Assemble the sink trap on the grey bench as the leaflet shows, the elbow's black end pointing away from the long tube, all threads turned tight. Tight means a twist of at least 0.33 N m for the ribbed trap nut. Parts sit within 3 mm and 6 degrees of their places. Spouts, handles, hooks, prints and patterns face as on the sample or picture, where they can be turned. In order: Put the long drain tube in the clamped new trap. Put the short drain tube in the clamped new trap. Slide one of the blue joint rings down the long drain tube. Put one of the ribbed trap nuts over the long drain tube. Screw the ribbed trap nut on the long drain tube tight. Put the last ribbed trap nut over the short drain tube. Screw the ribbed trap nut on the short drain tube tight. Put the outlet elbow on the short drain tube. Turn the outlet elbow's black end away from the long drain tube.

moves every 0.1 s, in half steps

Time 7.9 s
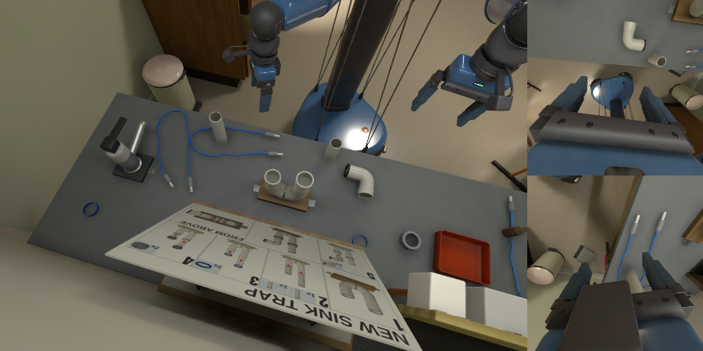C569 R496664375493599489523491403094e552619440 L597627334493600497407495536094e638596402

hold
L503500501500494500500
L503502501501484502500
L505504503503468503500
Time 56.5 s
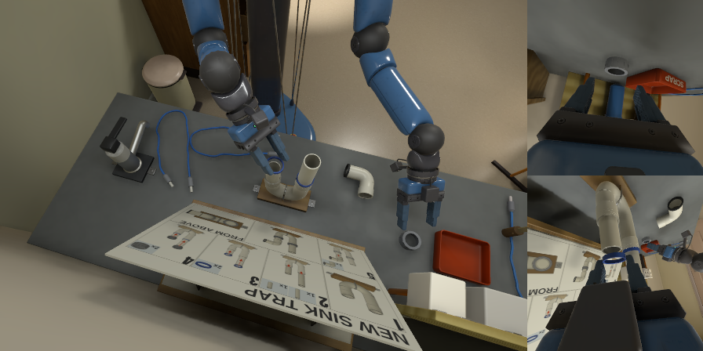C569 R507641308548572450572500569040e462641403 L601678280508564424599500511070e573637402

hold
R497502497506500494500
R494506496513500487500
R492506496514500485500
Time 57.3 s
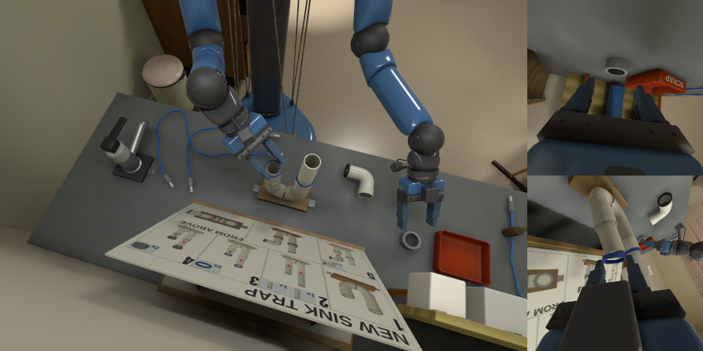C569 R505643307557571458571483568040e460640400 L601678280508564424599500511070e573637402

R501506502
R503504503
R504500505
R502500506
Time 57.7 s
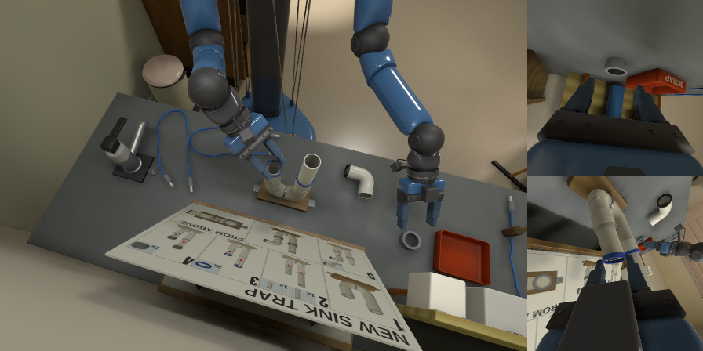C569 R506644308557571458571483568040e460640401 L601678280508564424599500511070e573637402

R499500504498500501500
R501502504494500506500
R501502504489500512500
R501502502487500513500
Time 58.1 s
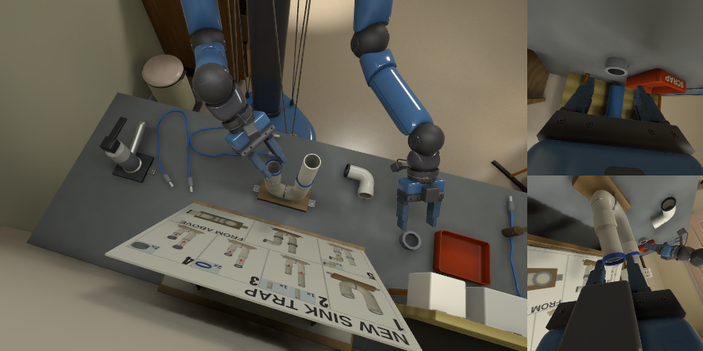C569 R506644308553571454572491569040e460641403 L601678280508564424599500511070e573637402

R502502499487500513500
R502504499490500509500
R500504500494500506500
R500504500
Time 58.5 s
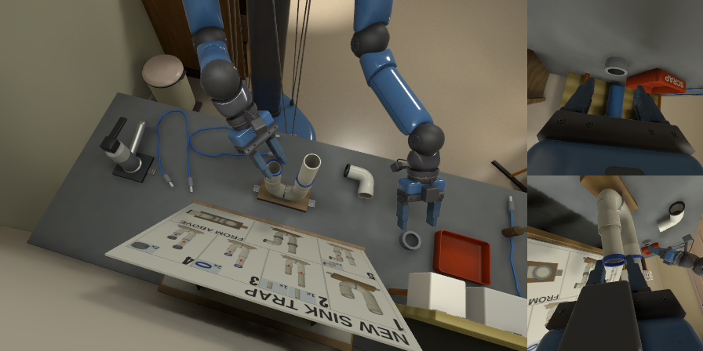C569 R506645308548572450572500569040e461642405 L601678280508564424599500511070e573637402

R497506499
R497510499
R500510500
hold
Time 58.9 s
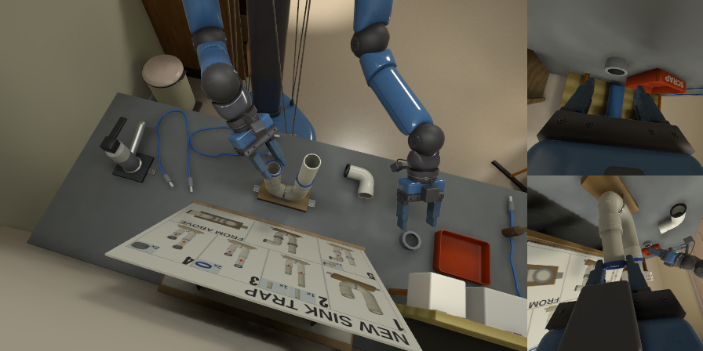C569 R506647308548572450572500569040e461642406 L601678280508564424599500511070e573637402

hold
hold
R500512500 L500506494
R500526500 L502514487
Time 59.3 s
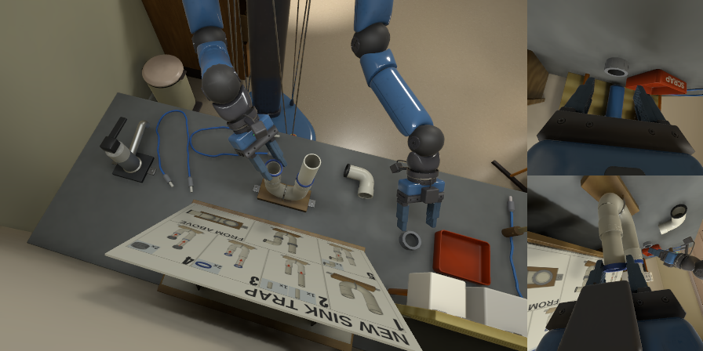C569 R506649308548572450572500569040e461642407 L601679279508564424599500511070e573637401

R500536500 L503524476
R500540500 L503534470
R501536502 L503536470
R500524500500500500515 L505532475
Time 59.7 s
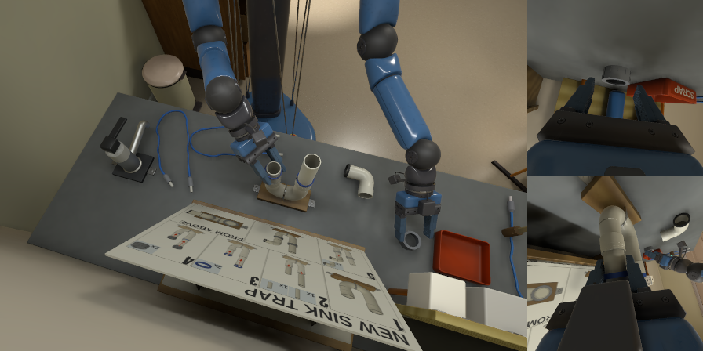C569 R506657308548572450572500569040e460643410 L602686273508564424599500511070e575632394

R500510500 L502524480
L502518487
R499500503 L500508494
hold
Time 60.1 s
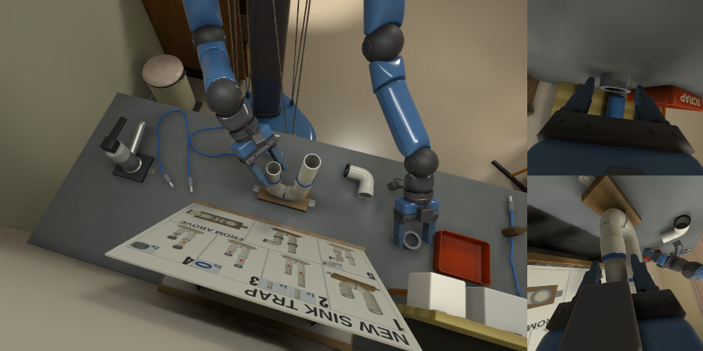C569 R506658308548572450572500569055e460644410 L602689270508564424599500511070e576628389

hold
R500498500 L501500502500500500473
hold
hold
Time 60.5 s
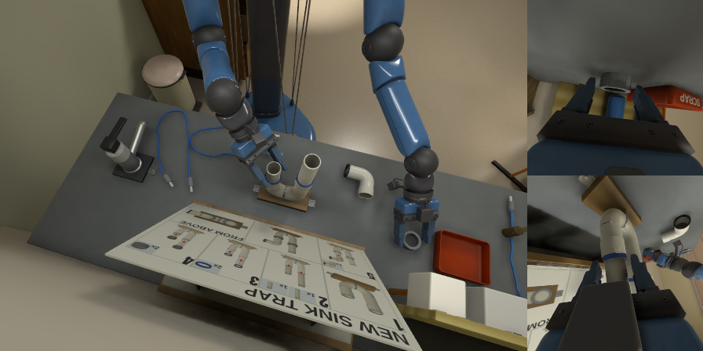C569 R506658308548572450572500569055e460644410 L602689271508564424599500511061e576628389

hold
hold
hold
hold
L500500500500500500492
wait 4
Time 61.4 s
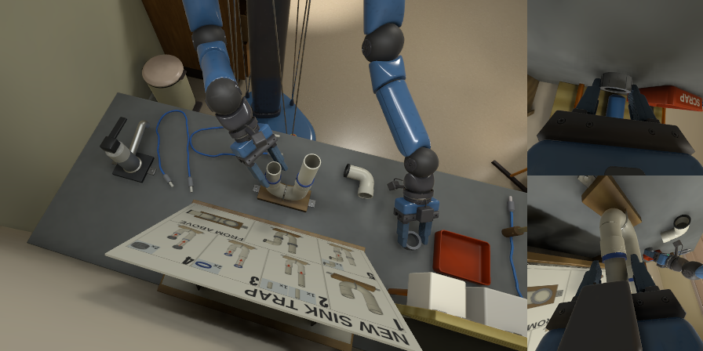C569 R506658308548572450572500569055e460644410 L602689271508564424599500511050e576628389

R494492506 L500486500
R486482515 L500470500
R475470527 L498450501
R465460535 L492432501
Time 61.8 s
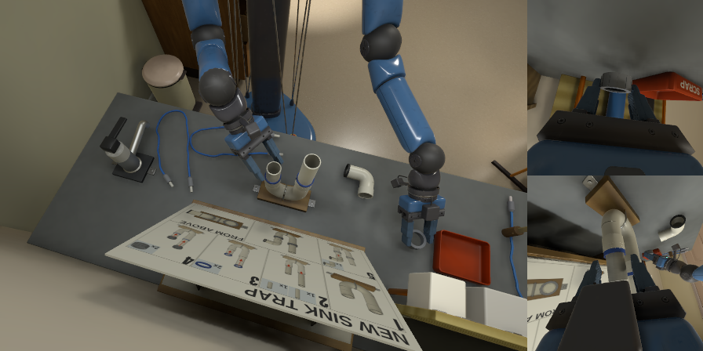C569 R502653312548572450572500569055e459644412 L602681271508564424599500511050e576630391

R458456539501498502500 L470420504500504500500
R450460535499492509500 L446418507502508499500
R431482520496476527500 L429424508502508499500
R412506501493460542500 L421430509502510499500
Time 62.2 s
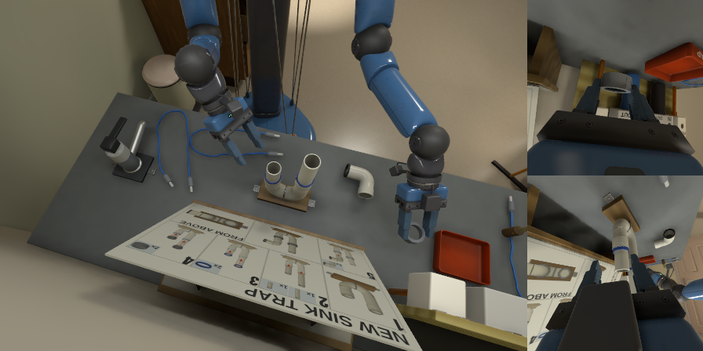C569 R491647318546575453565508575055e456645413 L592666272505565424600500507050e571633394

R408520488490452547500 L418432512500510500500
R412526482488448548500 L419434516499508498500
R418524480486446549500 L422432519499508498500
R422522479486444547515 L423426523499508498500
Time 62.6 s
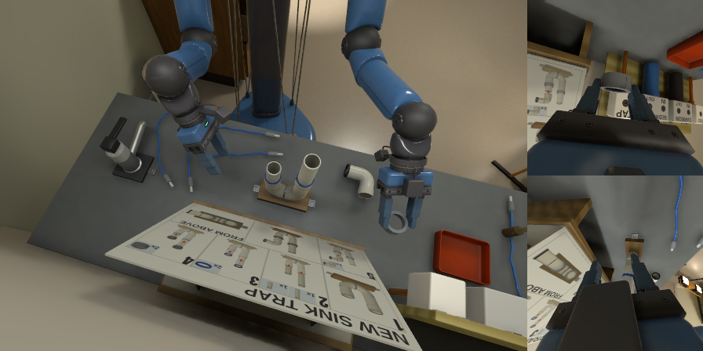C569 R470652314532587461519535592055e453643406 L572649276501565424600498500050e565635397

R426522478483444545500 L428424525499506498500
R429522475483444544500 L429424527499506498500
R433520474481444544500 L430426529
R436520470478444543500 L428428532500504500500
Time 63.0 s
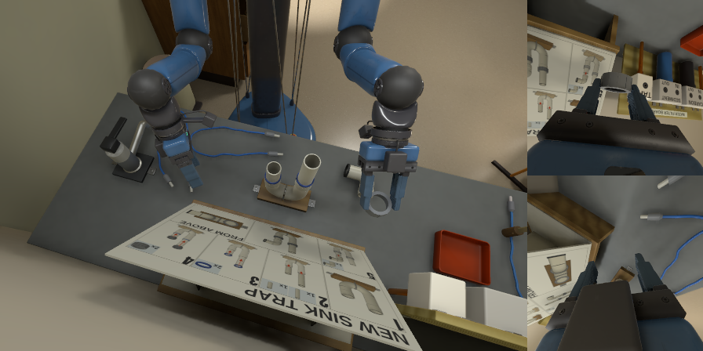C569 R454657309519590460466544583070e450641403 L556632283499565424600497496050e560635397

R439520467478444541500 L427430534498506501500
R441518467477444539500 L426434539498506501500
R440516465475444540500 L424440544501506502500
R441516462473446540500 L421446547501508502500
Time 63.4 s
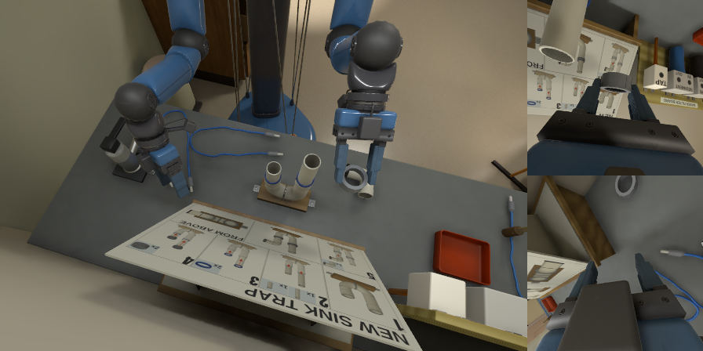C569 R441661301512586450424540551070e447641403 L540618292495564423600498492050e553634396

R440518458471446541500 L421456547501508502500
R440520457469448542500 L426470545501508504500
R436522451467450540500 L443494538501508504500
R433524450465452541500 L460516526501506502500
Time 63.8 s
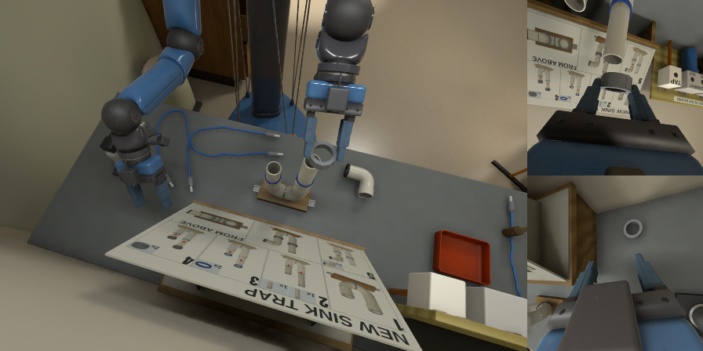C569 R427666290509576435402520509070e444641403 L525614301489564424599500486050e547634397

R433528448466462536500 L479522513
R440534450472474530500 L495518504
R461538458483486518500 L500510500
R484536465490494509500
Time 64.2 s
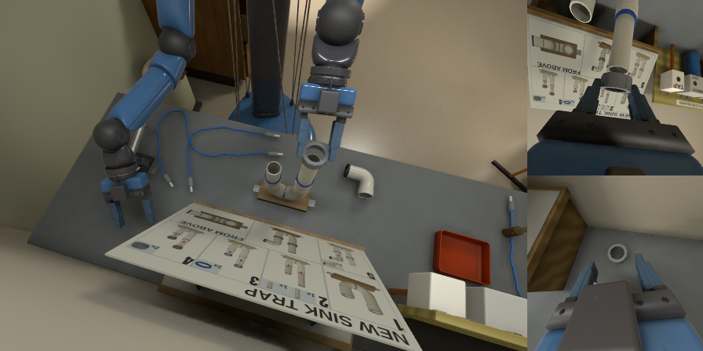C569 R416673281509566425401501490070e439639400 L523617302489564424599500485050e547636401

R499526477
R502514487
R503506495
R502502499
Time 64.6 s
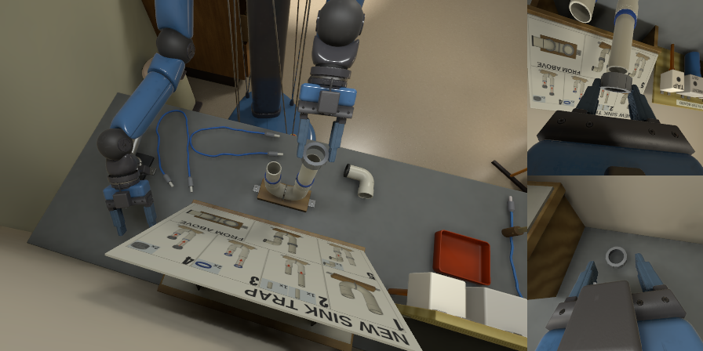C569 R416677278508564424401500489070e439638397 L524618302489564424599500485050e547636401

hold
L500500500
hold
L500506500
L500514500
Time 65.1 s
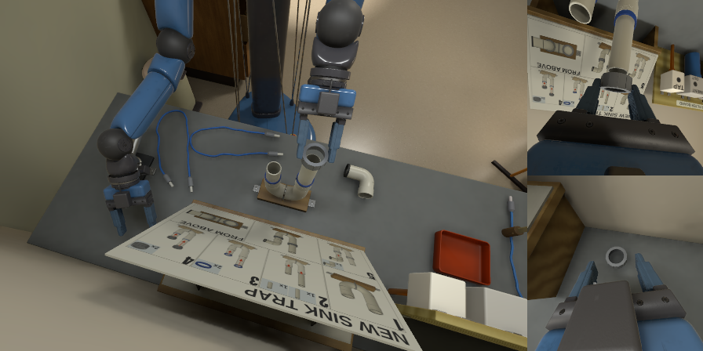C569 R416678278508564424401500489070e439638397 L523619302489564424599500485050e547636401

L500516500
L500516500
L500518500
L500520500
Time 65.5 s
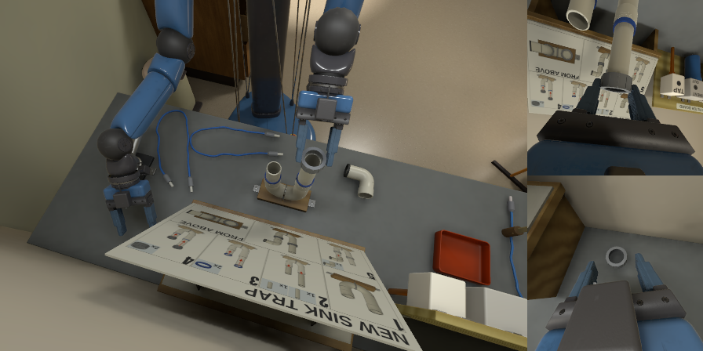C569 R416677278508564424401500489070e439638397 L523622302489564424599500485050e548638403

L501520502
L501518502
L500516500
L500514500
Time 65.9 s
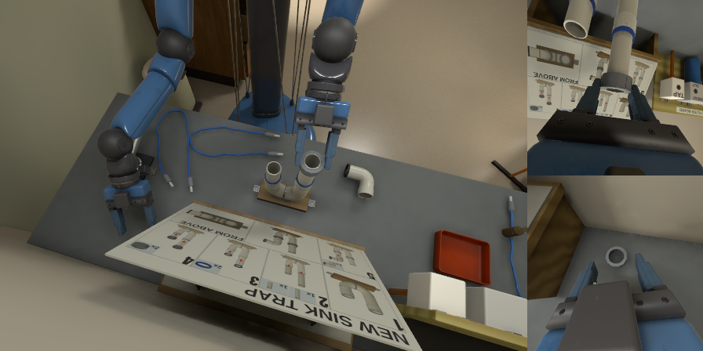C569 R416677278508564424401500489070e439638397 L523627302489564424599500485050e549639405

hold
hold
hold
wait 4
L499510503
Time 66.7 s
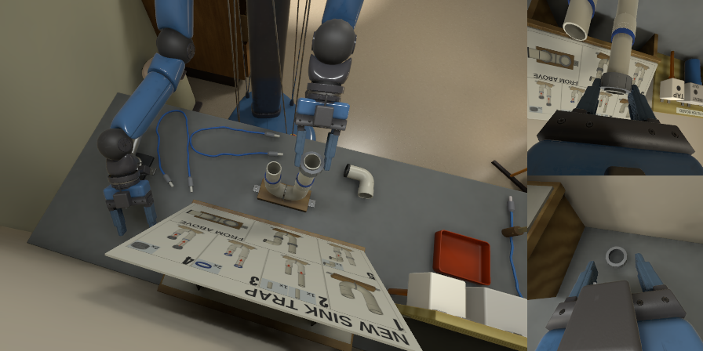C569 R416677278508564424401500489070e439638397 L523627302489564424599500485050e549639406

L499522503
L501540502
L500552500
L500552500
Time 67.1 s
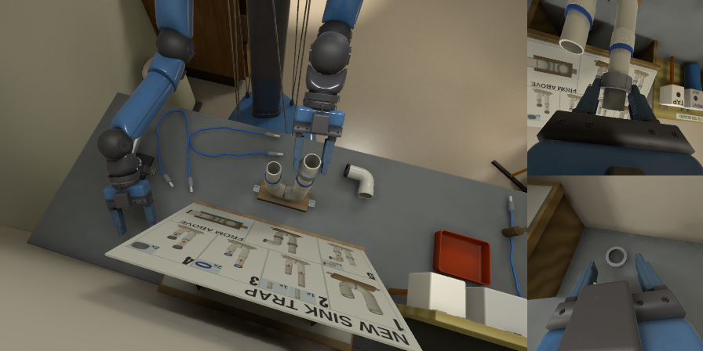C569 R416678278508564424401500489070e439638397 L523636302489564424599500485050e550641410

L501542502
L501532502500502500500
L500520500
L500510500
